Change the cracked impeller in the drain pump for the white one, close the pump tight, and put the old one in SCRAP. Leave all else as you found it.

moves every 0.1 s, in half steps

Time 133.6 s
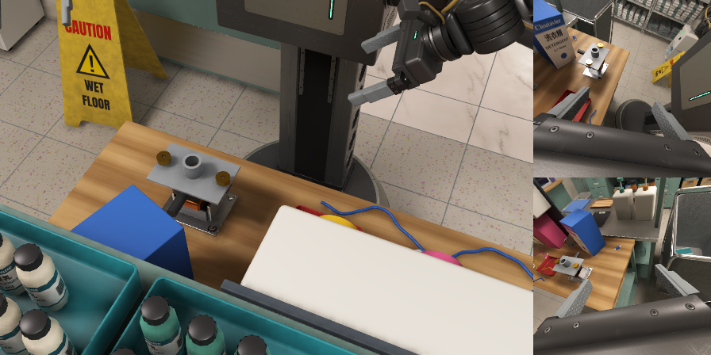C552 R395678468503558419400501497110e373649583 L533675434427565522526496597110e636667423

hold
B500500494
B500500479
R498500501 B500500460
R498500504 L497500502 B500500447
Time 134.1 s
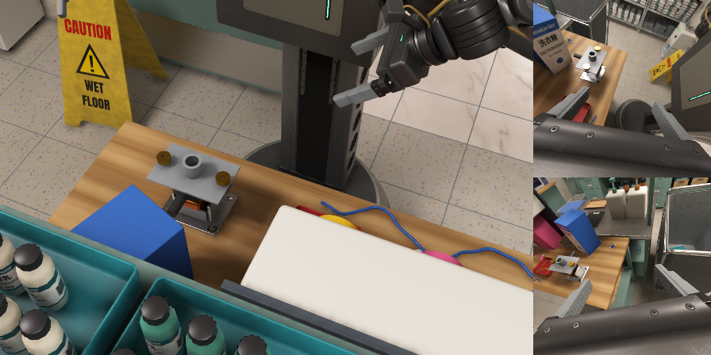C552 R390677478497558419400501504110e376649590 L526675434429564528533496594110e630667417

B500500446
B500500457
L502500499 B500500476
hold
R503498495 L505500496
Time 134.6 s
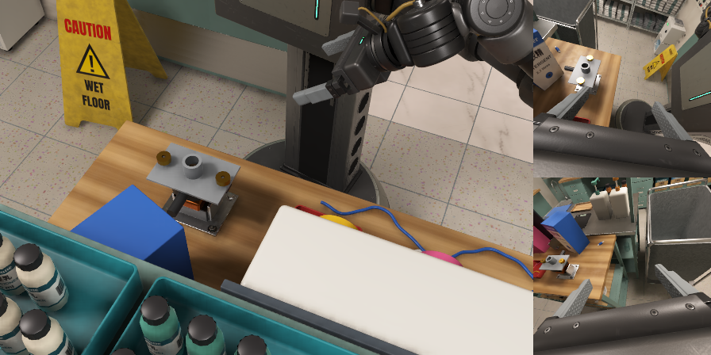C552 R385678492489558419401501514110e384650608 L515675434432565535542496591110e614667404

hold
hold
hold
L500498500
R500490500e500492500 L500492500e500492500
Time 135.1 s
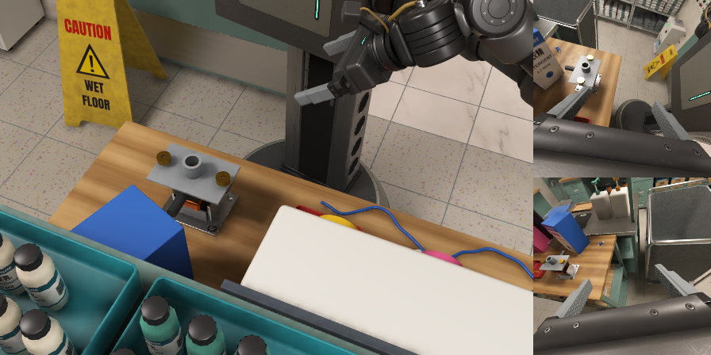C552 R385677492489558419401501514110e384649608 L515675434432565535542496591110e615667405

R502478499e500478500 L500478500e500478500
R500464500e500462500 L500464500e500464500
R501454502e500452500 L501452502e500454500
R500442500e503444500 L501442502e497446500
R500444500e503446500 L500444500e496448498
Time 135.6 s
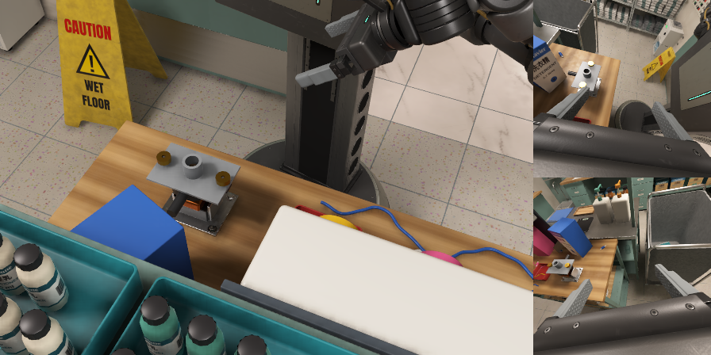C552 R385666491489558419401501514110e384639608 L515664434432565535542496591110e614658405

R500446500e503448500 L499446498e497450500
R500454500e500456500 L500456500e500456500
R500456500e500456500 L500456500e500456500
R500456500e500456500 L501456502e500456500
R500456500e500456500 L500456500e500456500
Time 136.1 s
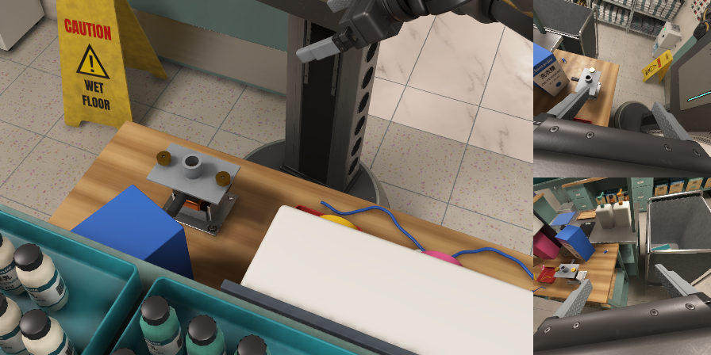C552 R385655491489558419401501514110e384627608 L515652434432565535542496591110e614646404

R500458500e500458500 L500458500e501458502
R500460500e500460500 L500460500e500460500
R500462500e500462500 L500462500e500460500
R501460502e500460500 L500460500e500460500
R501458502e500458500 L500458500e500458500
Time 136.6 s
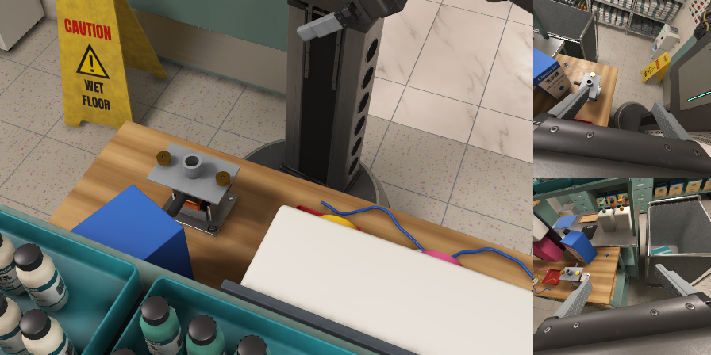C552 R385644492489558419401501514110e384617608 L515642434432565535542496591110e614636405

R500462500e497462500 L501462502e503460500
R500474500e493472498 L501474502e504468502
Le507482502
hold
hold
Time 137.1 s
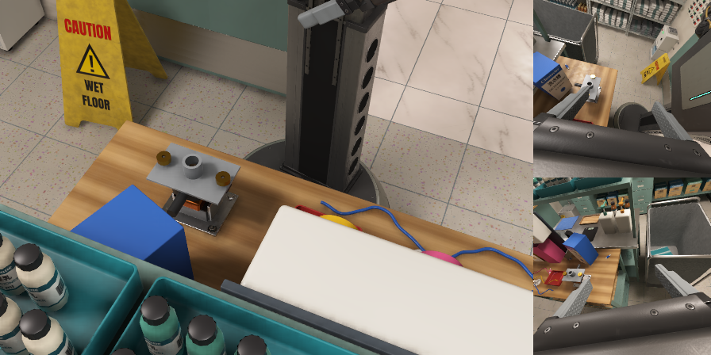C552 R385640492489558419401501514110e383611608 L515638434432565535542496591110e615629405

hold
L500498500
hold
L496506498498500497460
L488520494495502494460
L474542487488506489460
L461566480482508484460e439488472
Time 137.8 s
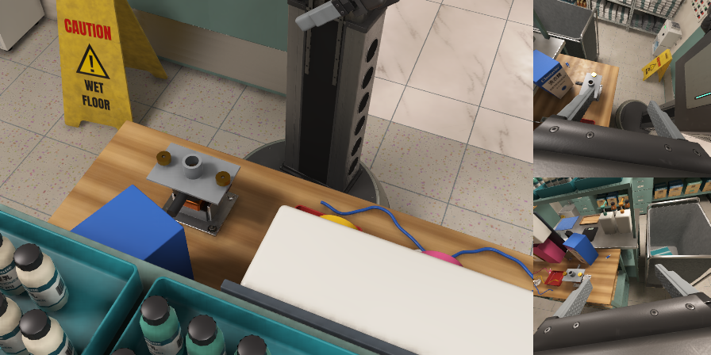C552 R385640492489558419401501514110e384611608 L513642433435568533544497590086e610629403

L452586475477510477460e425470473
L444602471473512473469e413450477
L439610469472514468500e399442479
L438610467471516467500e385442481
L440608466471516467500e370448488
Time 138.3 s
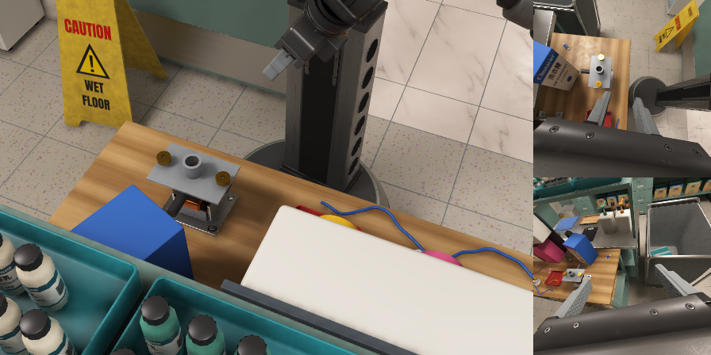C552 R385640492489558419401501514110e384611608 L499667426457587523554504584041e587618396

L439610465473516466500e363452494
L439612465474518467500e350466504
L439610465475518466500e342480514
L443600466477516467500e347490523
L448590470479514471500e359504528
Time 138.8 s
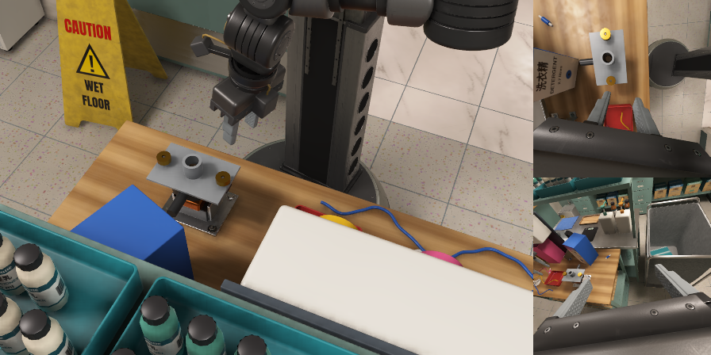C552 R385640492489558419401501514110e384611608 L484694418487599508567503574041e551611398

L458570477484512477500e389514527
L472548484490508485500e422518521
L484528490495506491500
L495512497498502497500
hold
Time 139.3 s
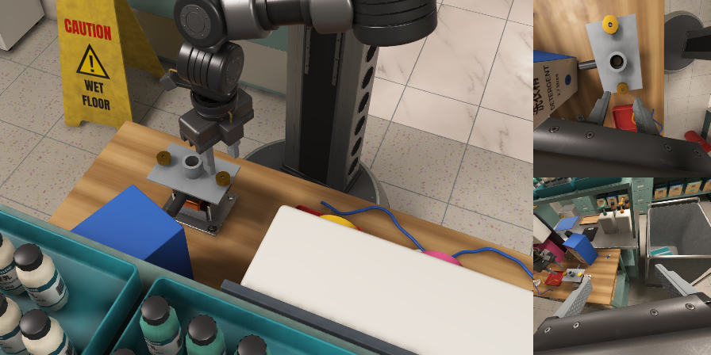C552 R385640492489558419401501514110e384611608 L477705414501600500573499569041e533614402

hold
hold
hold
hold
L500518500
L500536500
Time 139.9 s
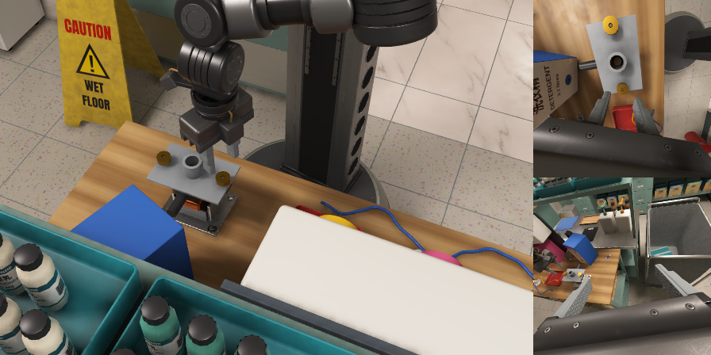C552 R385640492489558419401501514110e384611608 L477706414500600500572500569041e533615402

L498550501
L497550500
L500544500
L502534499
L501518502
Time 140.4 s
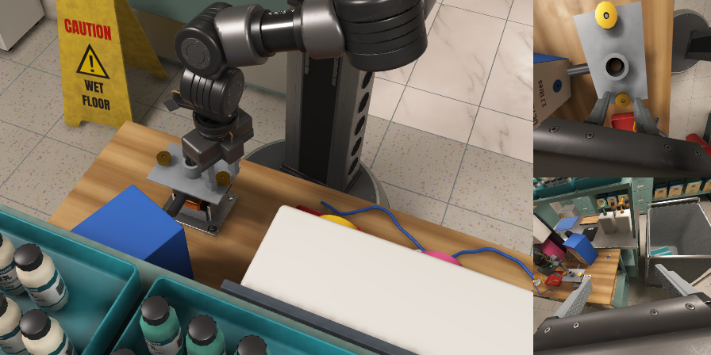C552 R384640492489558419401501514110e384611608 L477717414500600500572500569041e531623401

hold
L500500500
L500500500500500500472
hold
hold
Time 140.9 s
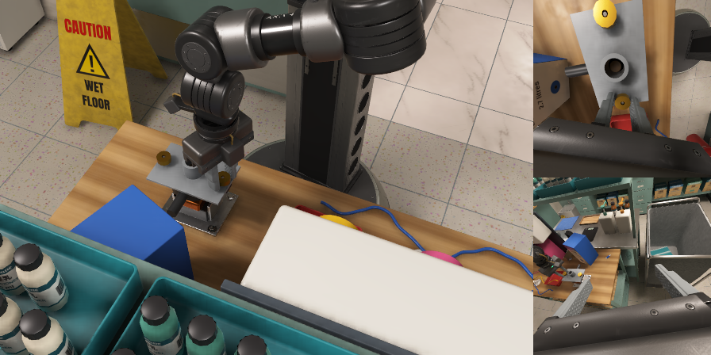C552 R385640492489558419401501514110e384611608 L477718414500600500572500569024e531624401

hold
hold
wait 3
L499500498500452500500
L499500498498406501500e502502499
L499498498498378501500e498498501
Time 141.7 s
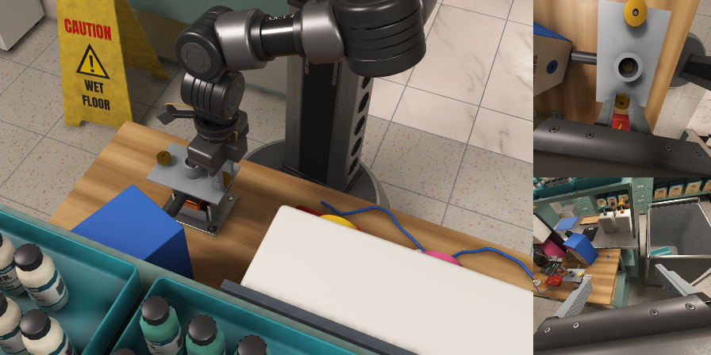C552 R385640492489558419401501514110e384611608 L477718414500600500540499592023e531624401

L499498498498378501500
L500498500498376501500e500502500
L500498500498376501500e500498500
L500498500498378501500e500500500
L500498500498378501500e498496501
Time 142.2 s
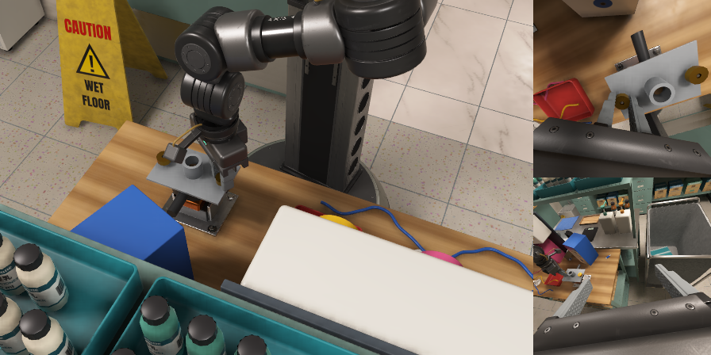C552 R385640492489558419401501514110e383611608 L477718414500600501439500579023e531625401

L500498500498376501500
L500498500498378501500e497496502
L500498500498376501500e497496502
L500498500498378501500
L500498500498376501500e497498502
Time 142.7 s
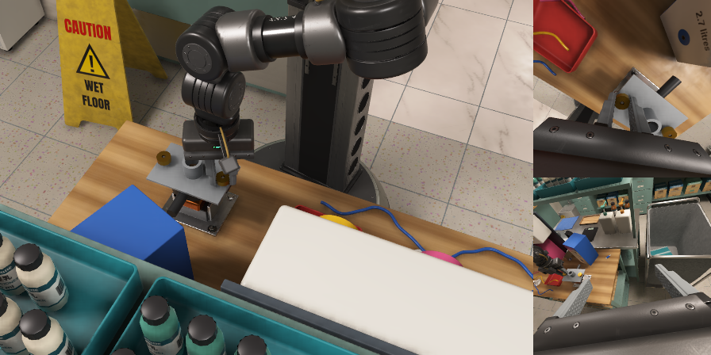C552 R385640492489558419401501514110e383611608 L477718414500600500401500487023e531625401

L500498500498376501500e497498502
L499498498498378501500e497494502
L499498498498376501500e498496501
L499498498498378501500
L499498498498376501500e498500501
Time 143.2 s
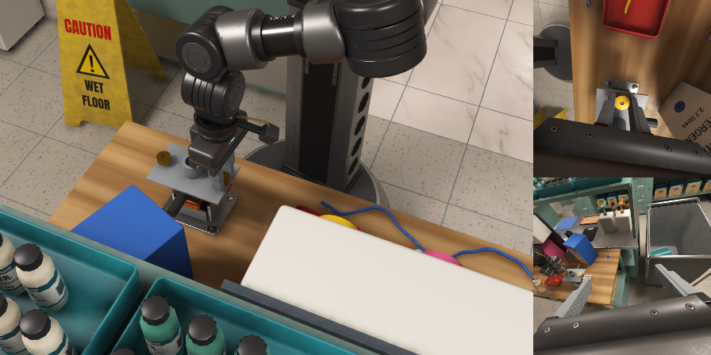C552 R385640492489558419401501514110e383611608 L477718414500600500463500407023e531625401

L499498498498378501500e498498501
L499498498498378501500
L499498498498376501500e498498501
L499498498498384501500e501490502
L499498498498424501500
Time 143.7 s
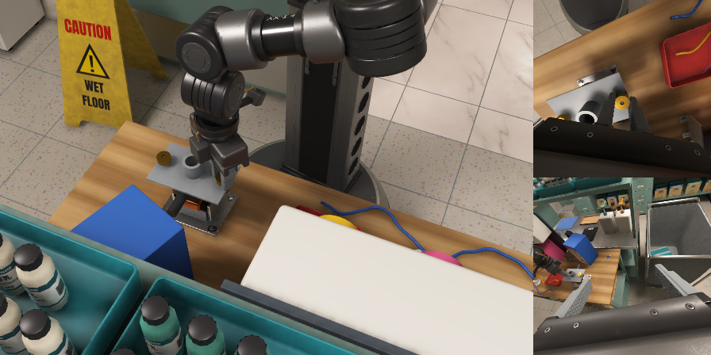C552 R385640492489558419401501514110e384611608 L477718414501600501559500420023e531624401

L499498498498468501500
hold
hold
L499498498498502501510
L499498498498502501509
hold
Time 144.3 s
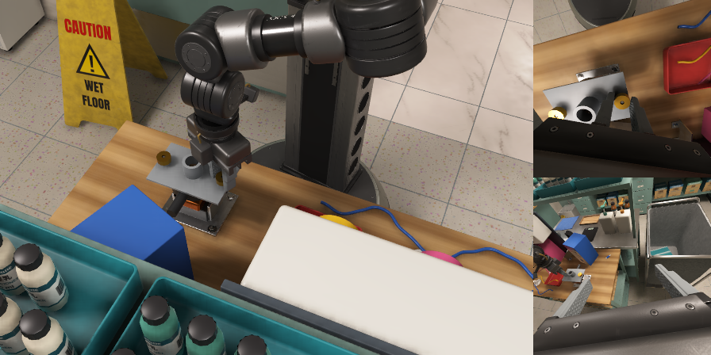C552 R385640492489558419401501514110e384611608 L477718414500600501564500423033e531624401

L499500498498500501500
L500502500498508501500
L503500500500548500500
L503500500499590498500
L501500502499616498500e493472508
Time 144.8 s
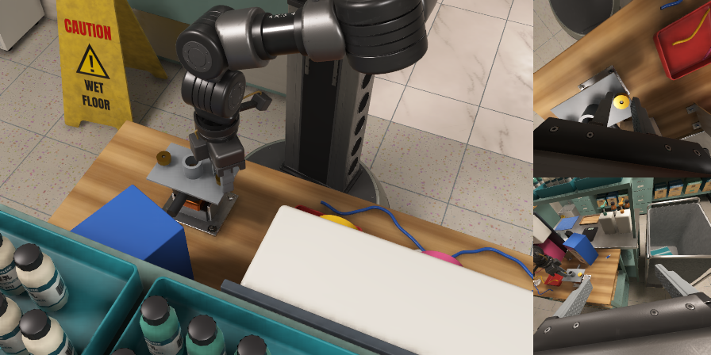C552 R385640492489558419401501514110e384611608 L477718414500600500530500405032e531623401

L498500501500624500500
L500498500502624499500
L500500500502622499500e492478509
L502500499499622498500
L500500500500624500500
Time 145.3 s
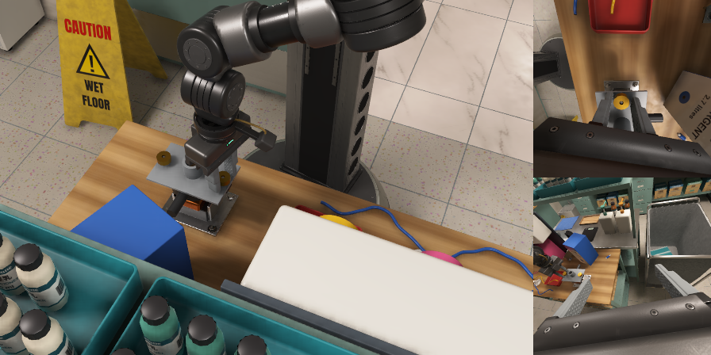C552 R385640492489558419401501514110e384611608 L477718414500600500431500428032e529617403

L501498502500622500500e492474512
L500498500500622500500
L500500500500622500500
L500500500500624500500e497496502
L502500499499622498500
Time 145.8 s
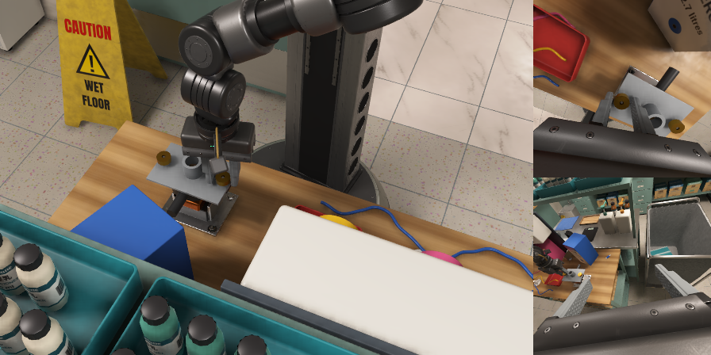C552 R385640492489558419401501514110e384611608 L477718414500600500403500525032e527612406

L500500500500620500500e503502498
L500500500502622499500
L501500502502622499500e505504496
L500498500500624500500
L500500500500622500500e503502498
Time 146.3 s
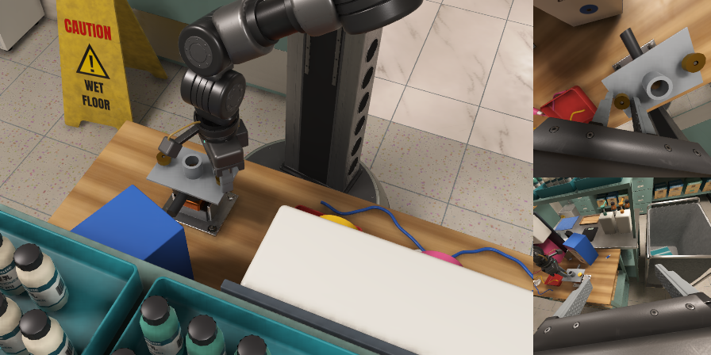C552 R385640492489558419401501514110e384611608 L477718414500600500474500597032e527612406

L502500499500624500500e500500500
L501500502500622500500e500500500
L500500500500622500500e500500500
L500500500500622500500e498500501
L500500500499622498500e503502498
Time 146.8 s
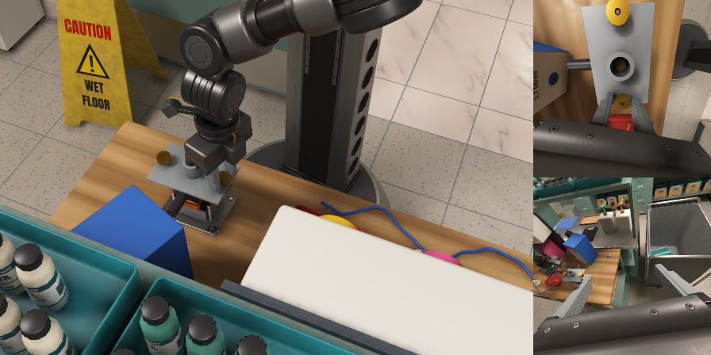C552 R385640492489558419401501514110e384611608 L477718414500600500571500571032e527612406

L500498500499622498500
L500500500502624499500
L502500499502616499486
L502500499500576500500
L500500500500532500500
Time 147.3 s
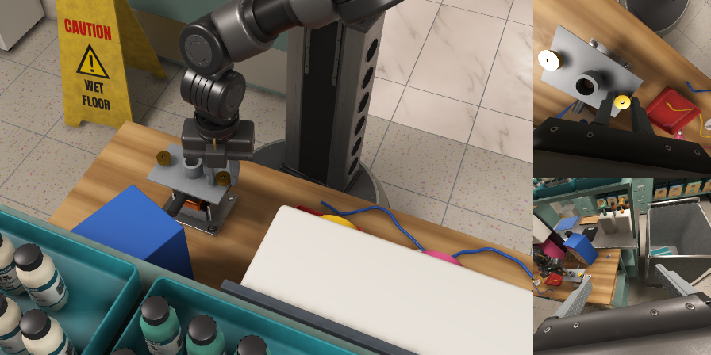C552 R385640492489558419401501514110e384611608 L477718414500600500600500492024e526610407

L500500500
hold
hold
L500500500500492500493
L500500500500452500504
L500500500500408500500
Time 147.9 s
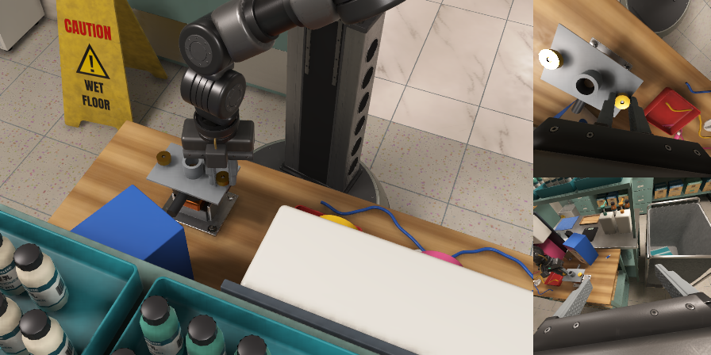C552 R385640492489558419401501514110e384611608 L477718414500600500600500502023e526610407

L500500500498382501500
L500500500498378501500
L500500500498378501500e511518488
L498500501500376503500
L498498501498376501500
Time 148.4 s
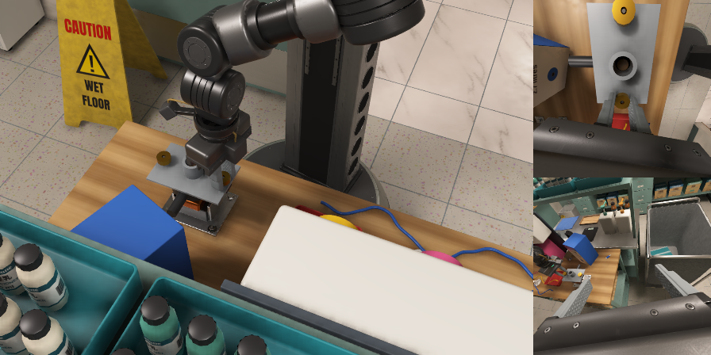C552 R385640492489558419401501514110e384611608 L477718414501600500549499587023e528616404

L497498500498378501500
L497498500498378501500
L497498500498378501500
L499498498498376501500e511516491
L499498498497378502500
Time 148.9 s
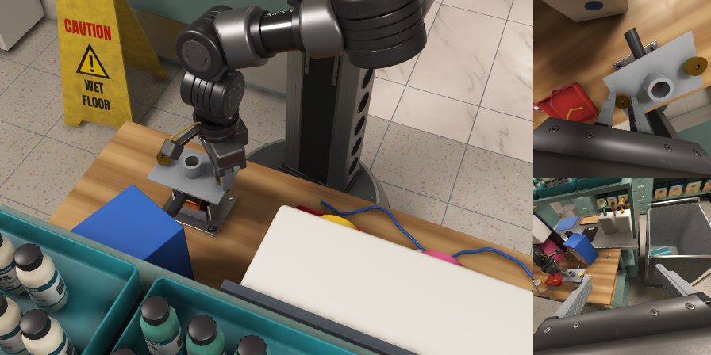C552 R385640492489558419401501514110e384611608 L477718414501600501449500586023e531622402

L499498498497378502500
L499498498498378501500e502504499
L499498498498376501500
L499498498498376501500e502504499
L499498498498376501500e498496501
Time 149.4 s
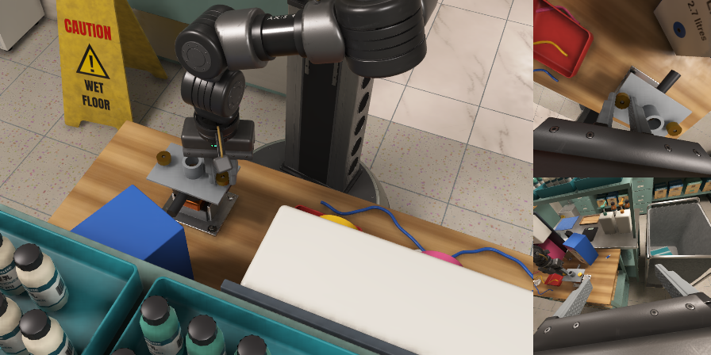C552 R385640492489558419401501514110e384611608 L477718414500600500400500497023e531625401

L499498498498378501500
L500498497498378501500e498498501
L500498497498376501500e503492500
L500498497498378501500
L500498497498376501500e503492500
